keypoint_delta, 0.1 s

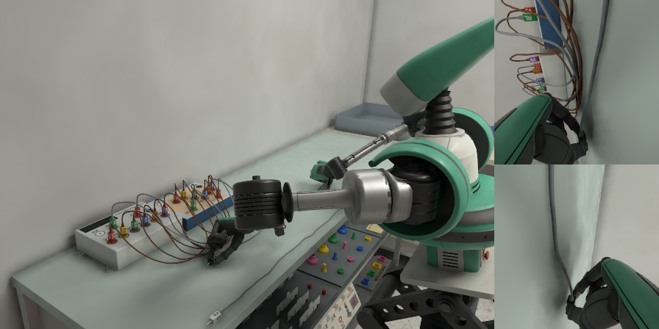R 321 599 1479, 48 57 66, -81 0 59, 1, tips 15 35 124, 16 58 125, 6 44 70, -10 40 61, -21 40 55. L -76 600 932, -48 57 -66, 81 0 -58, 2, tips 15 -34 124, 16 -58 126, 6 -44 68, -10 -40 61, -21 -40 55. Base. Camera 1419, 1 34 94, 100 -2 0

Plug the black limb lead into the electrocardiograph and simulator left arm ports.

R494468494491512495499512490t501509497i501490497m500500498r500500498l500500498 L499467501501512509509512504t500495499i501506498m500500499r500499499l500499499 B500500500
